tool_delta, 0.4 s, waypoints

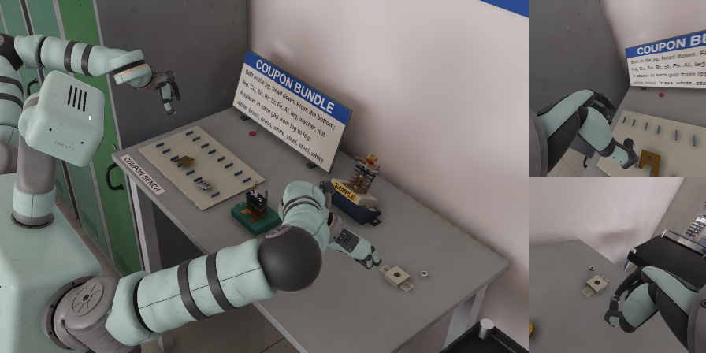R 197 880 863, 27 91 33, 78 0 -63, 4, tips 15 26 90, 16 49 92, 5 37 57. L -220 781 1300, 38 93 -1, -4 0 -100, 35, tips 13 -6 94, 13 -72 94, 5 -37 62. Base. Camera 937, 0 61 79, 100 0 0

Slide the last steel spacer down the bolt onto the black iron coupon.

R515404471496500509496t500504499i500496498m500500498 L500500500500500500501t501499500i500500500m500500500 B500500500
